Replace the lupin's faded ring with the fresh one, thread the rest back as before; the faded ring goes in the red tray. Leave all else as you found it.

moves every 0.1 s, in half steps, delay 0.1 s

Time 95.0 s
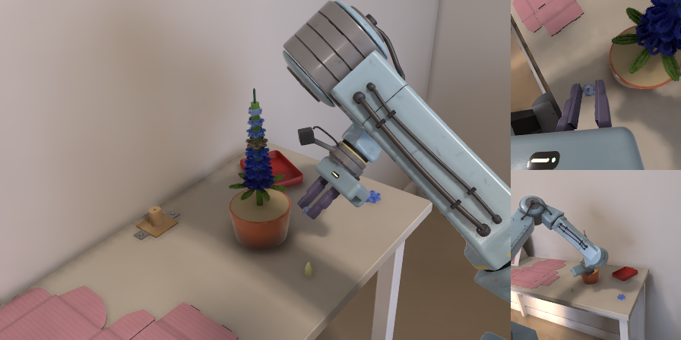C531 R512643448430564468458500591020e517559409

R510578484
R503560494
R501540499
R500524500
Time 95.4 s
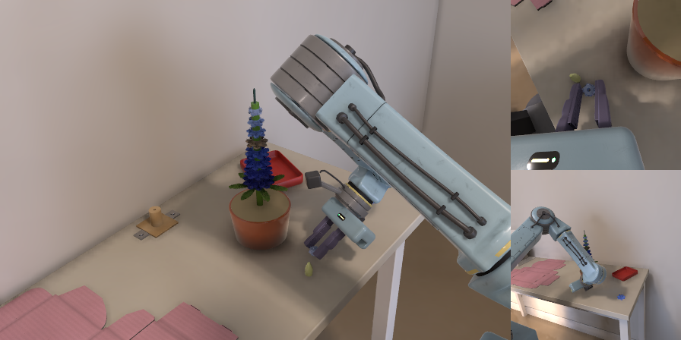C531 R515663443430564468458500591020e514571415

R500512500
hold
hold
R499502501500500500510
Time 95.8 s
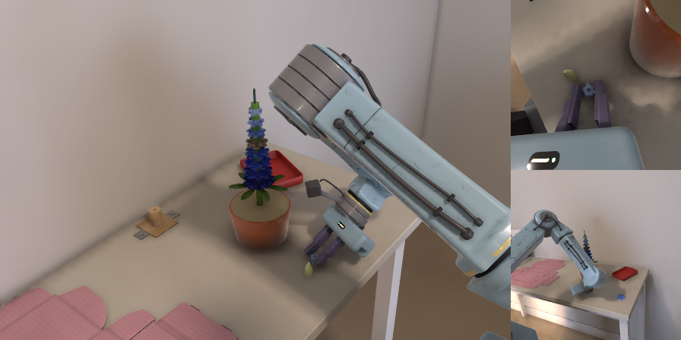C531 R515666443430564468458500591020e513573417

R499502501500500500508
hold
hold
hold
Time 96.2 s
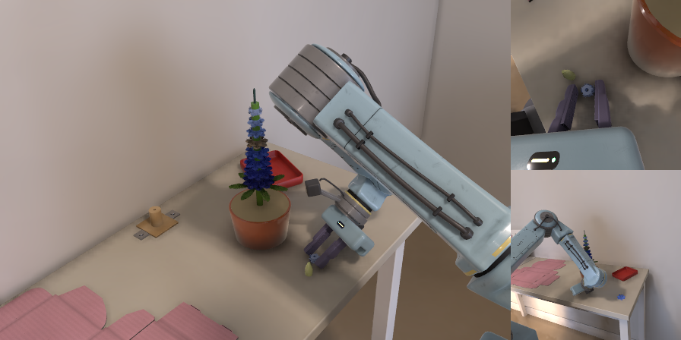C531 R515666443430564468459500591027e514573417

hold
R500480500501498499512
R497454503
R493424513500500500500
R489408523e515442467
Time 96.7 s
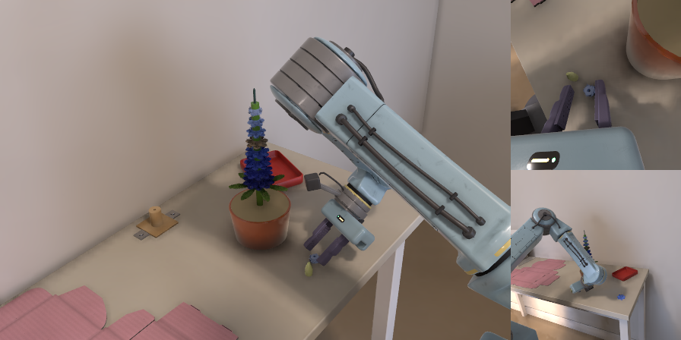C531 R514661443431565468458500591039e514569415

R484404531
R478404537
R478406540
R478406540
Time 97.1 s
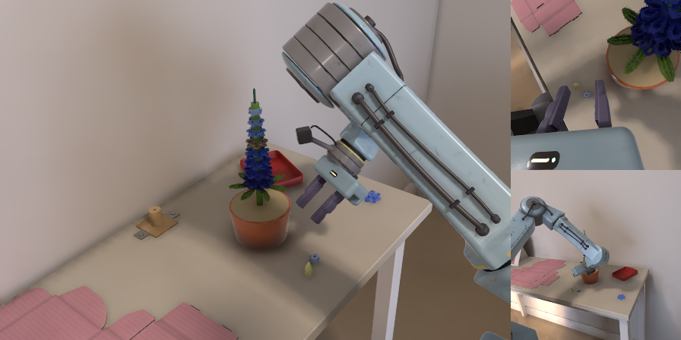C531 R511641450431565468458500591039e518557408

R477408542e517472486
R475408543e514480491
R471414542
R470418543
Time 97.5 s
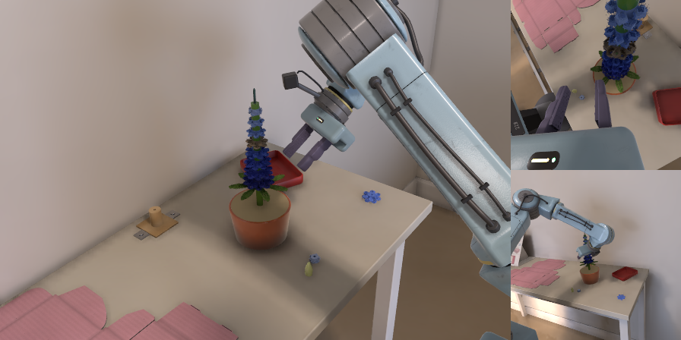C531 R506620459431565468458500591039e522550405

R471430539
R477448530
R482464519
R489478512
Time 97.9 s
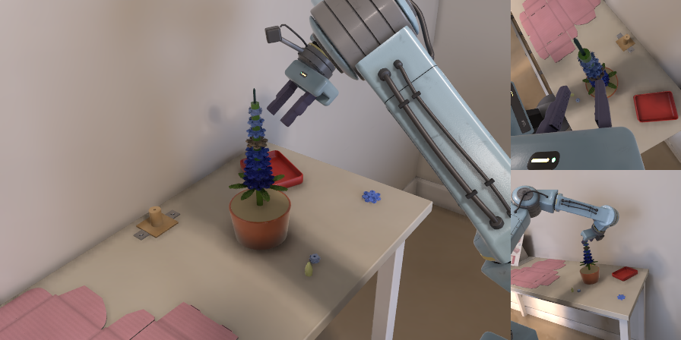C531 R499605468431564468458500591039e525549406

R496490507
hold
hold
hold
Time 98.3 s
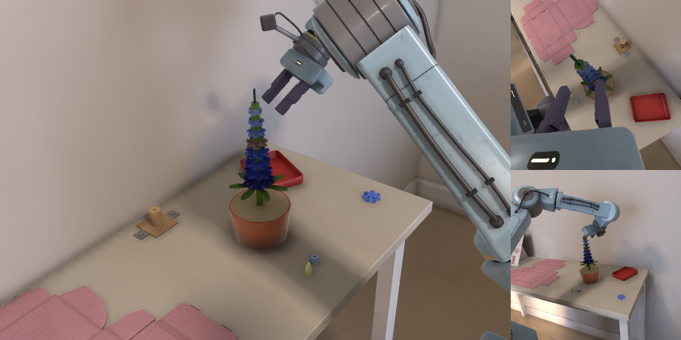C531 R498602469430564468458500591039e526549407

R480500489
R463500478
R461500477
R476500485
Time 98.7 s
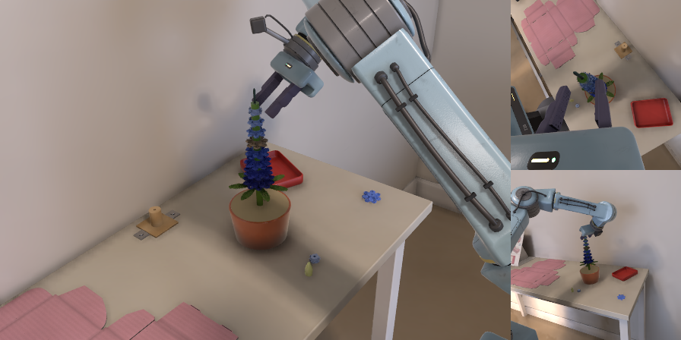C531 R493602466430564468458500591039e524549404

R489500492
hold
R499500499
hold
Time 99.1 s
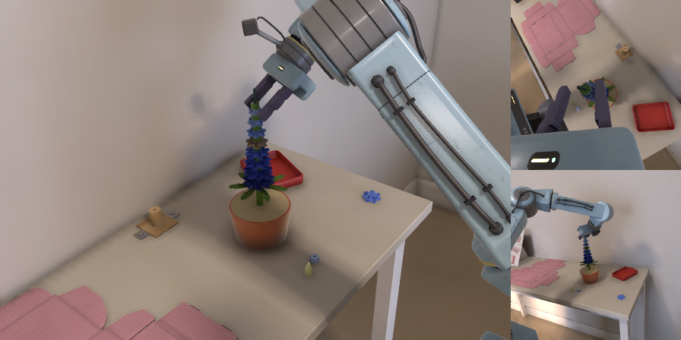C531 R491602465430564468458500591039e522548402

hold
hold
R500500500500500500482
hold
hold
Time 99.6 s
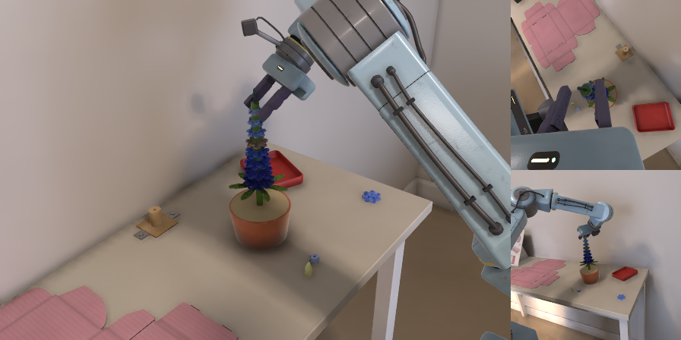C531 R490602465430564468458500591034e522548402

hold
R500500500500500500492
hold
hold
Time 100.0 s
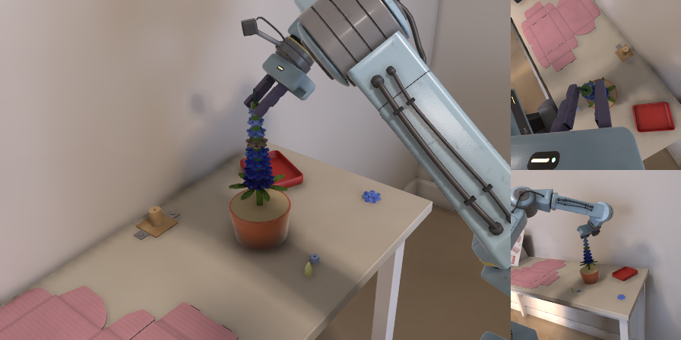C531 R490602465430564468458500591025e522548402

hold
R500478500e501496496
R500454500e507488493
R503438500
R506436503
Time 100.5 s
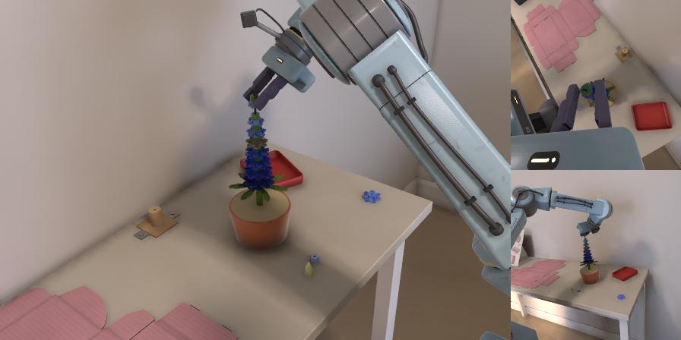C531 R490597465430564468458500591025e522547401

R524452512
R544476520
R553516517
R547552506
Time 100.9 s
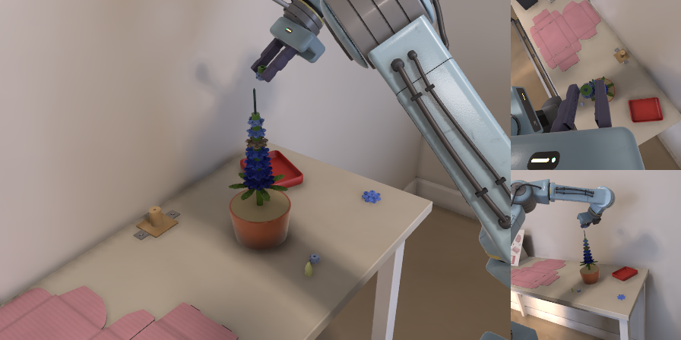C531 R496587467430564468458500591025e529543402

R537580491
R529594481e482518505
R522596477e475524506
R524600475e478526512
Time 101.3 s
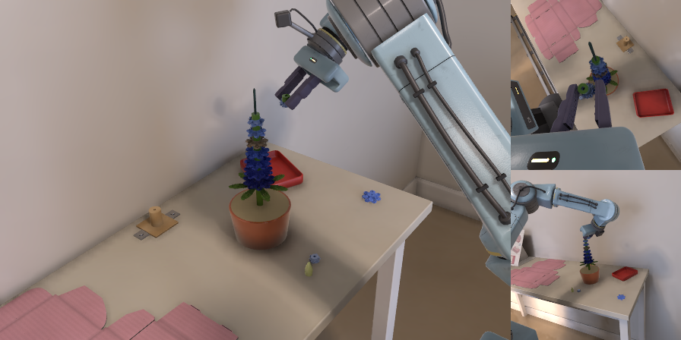C531 R504602466430564468458500591025e529545405

R524600475e480528515
R524600475e481532520
R525598477e482536524
R525596477e482540527
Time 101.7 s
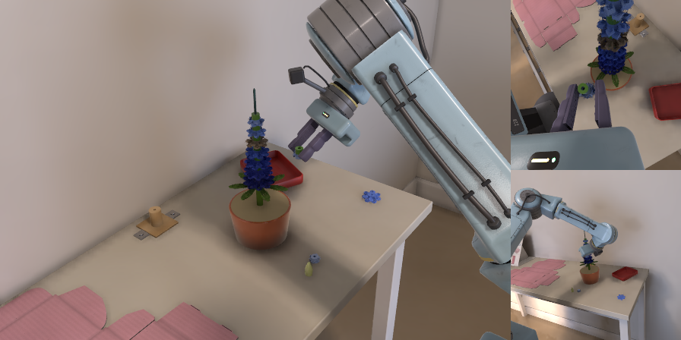C531 R509624460430564468458500591025e524552408

R524600475e482546530
R524598475e484550531
R521594478e485554533
R515590484e487558531
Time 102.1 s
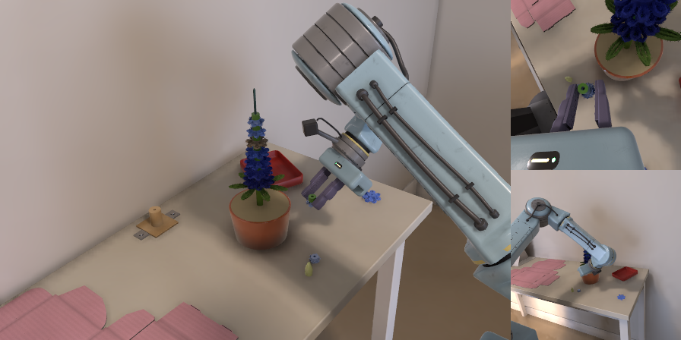C531 R515646455430564468458500591025e520561415

R508574491
R504558496
R501540499
R500524500
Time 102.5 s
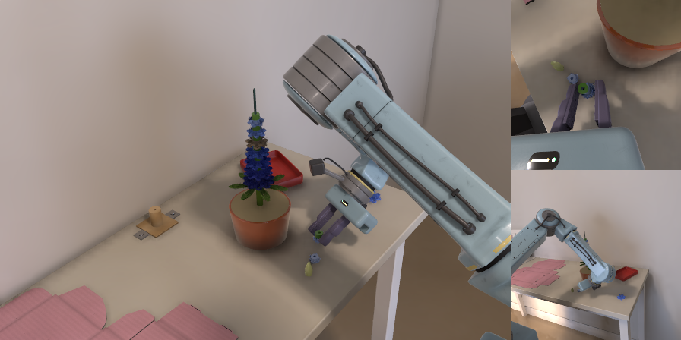C531 R517663452430564468458500591025e518573421

R500510500
hold
hold
R500502503500500500510
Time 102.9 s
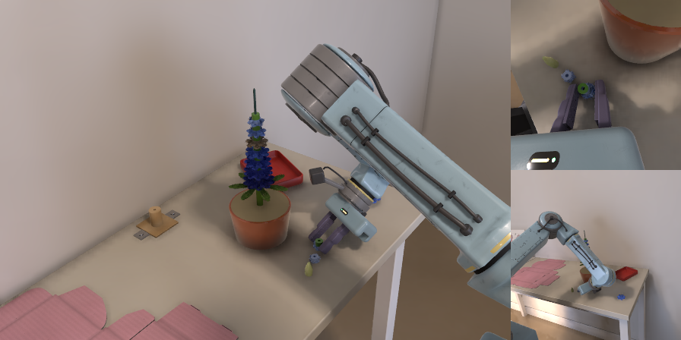C531 R517666452430564468458500591025e518575422

R500502503500500500508
hold
R500500497
hold
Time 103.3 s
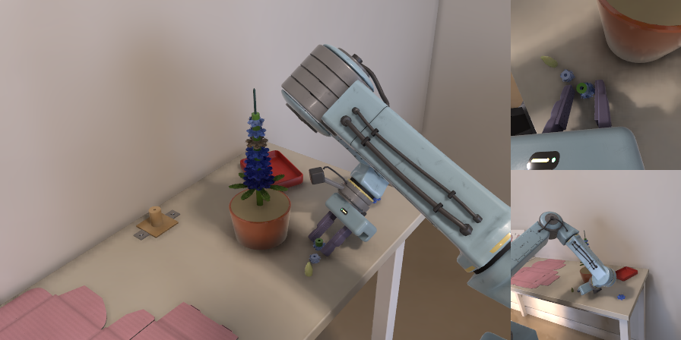C531 R517666452430564468458500591033e518575422

hold
hold
R504480504
R510462507
R517462508
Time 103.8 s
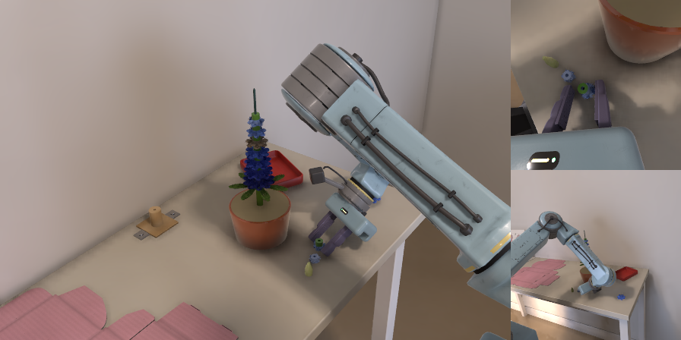C531 R518664452431564468458500591033e518574422

R517476508
R511486505
hold
hold
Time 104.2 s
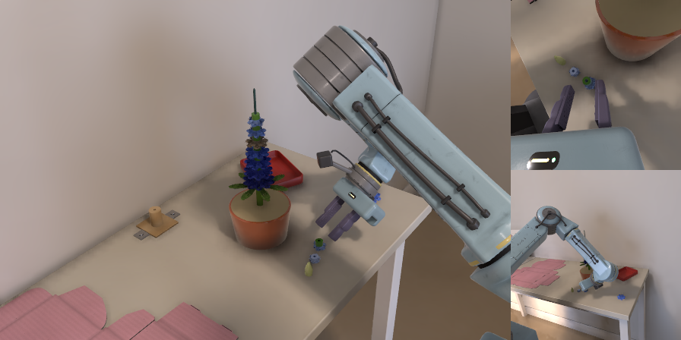C531 R521658454430564468458500591033e522569422

hold
R488510486
R478518476e473512485
R483522481
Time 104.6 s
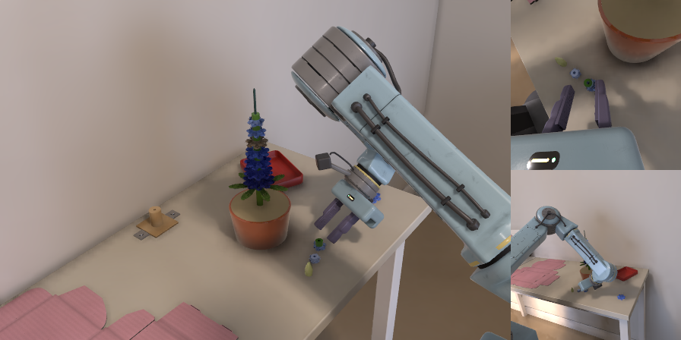C531 R519660452430564468458500591033e521569421

R494522489
hold
R500504497
hold
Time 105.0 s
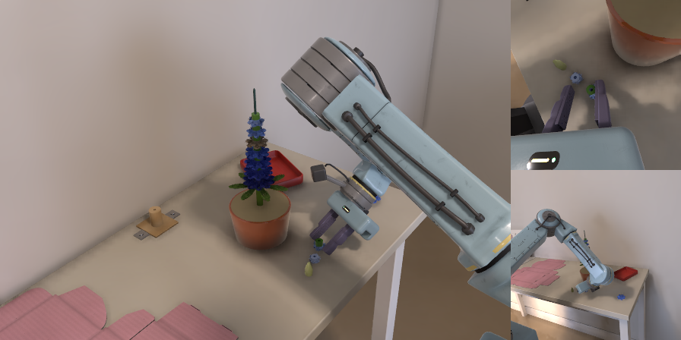C531 R518663450430564468458500591033e518572420

hold
R500500500500500500477
hold
hold
hold
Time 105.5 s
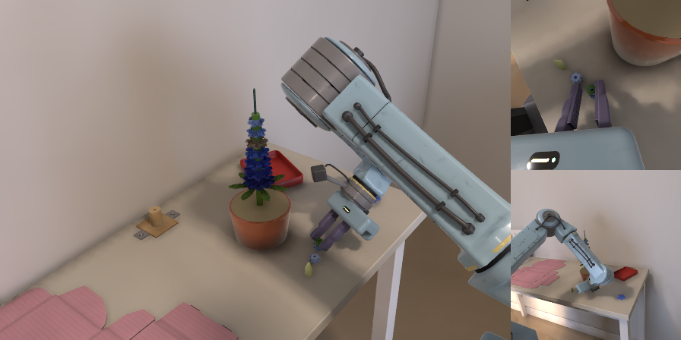C531 R518663450430564468458500591015e518572420

R500500500500500500496
hold
hold
R509492505
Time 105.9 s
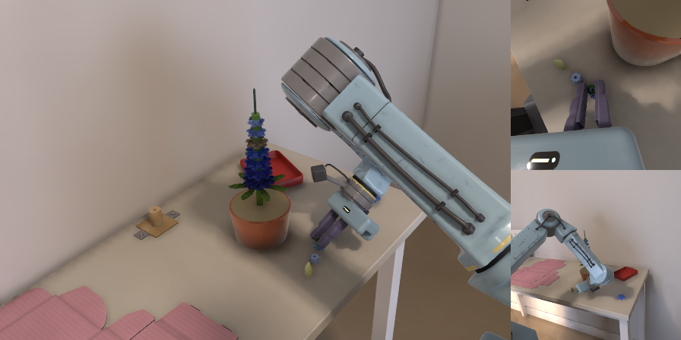C531 R518663450430564468458500591012e518572420

R517486511
R521490512
R519496512
R510498507
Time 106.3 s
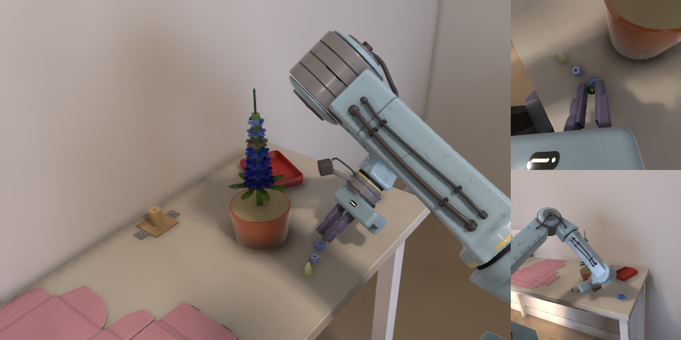C531 R521661452430564468458500591012e520571422

hold
hold
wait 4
R487502493
R474504489
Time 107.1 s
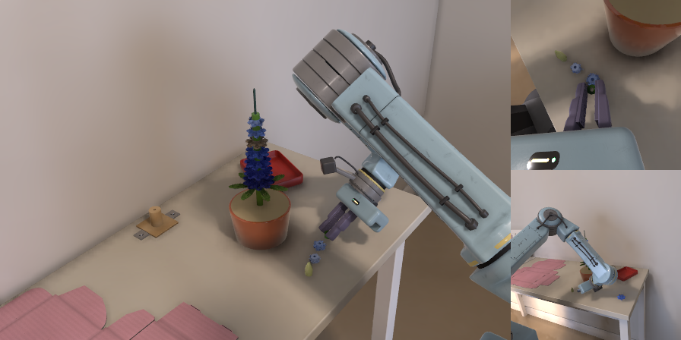C531 R522661453430564468458500591012e521571423

R477510489
R489514495
hold
hold
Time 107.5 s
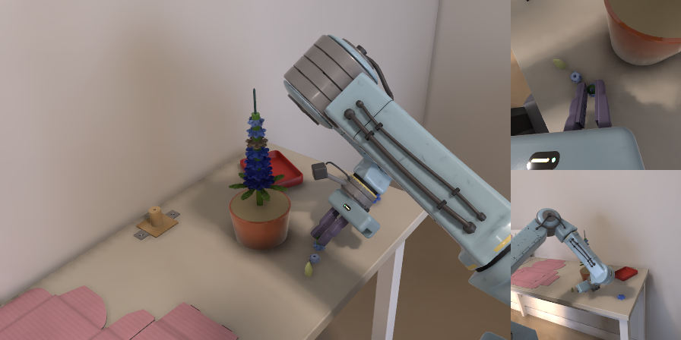C531 R518662451430564468458500591012e518572421

hold
R500500500500500500527
hold
hold
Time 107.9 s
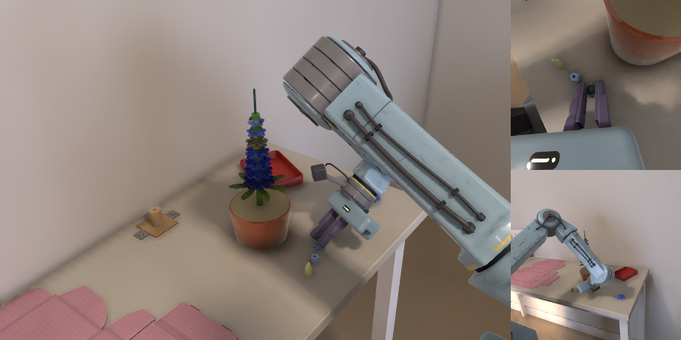C531 R518663451430564468458500591016e518572421

hold
hold
hold
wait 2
R499482504500500500504
